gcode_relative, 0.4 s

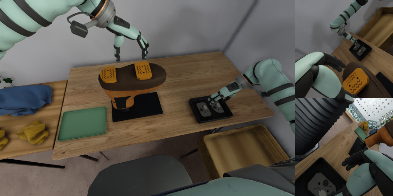R 358 -431 128, 0 0 -100, 1 100 0, 65, tips 13 0 105, 18 78 106, 3 79 106. L 450 -40 372, 1 0 -100, 2 100 0, 69, tips 12 2 105, 17 -79 106, 4 -80 106. Base. Head -12 50. Camera 131 -19 619, 53 -13 -84, -21 -98 2

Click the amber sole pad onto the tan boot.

T1 G91 G1 X-17.0 Y-13.2 Z35.9 A0.0 B0.0 C0.0 S65.8
T2 G91 G1 X-30.8 Y55.0 Z25.6 A0.0 B0.0 C0.0 S68.3
